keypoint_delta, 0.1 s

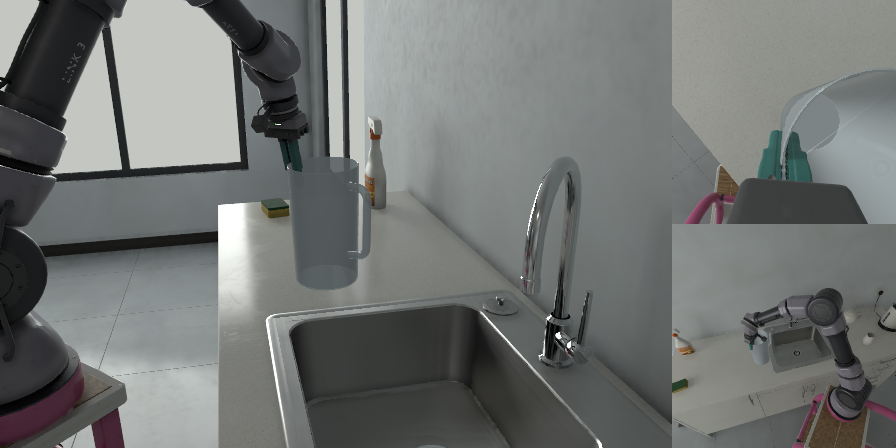R -87 299 1140, 13 98 17, 86 -3 -51, 3. Camera 539, -1 33 95, 100 2 0

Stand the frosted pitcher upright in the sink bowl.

R525500454509499496501499499
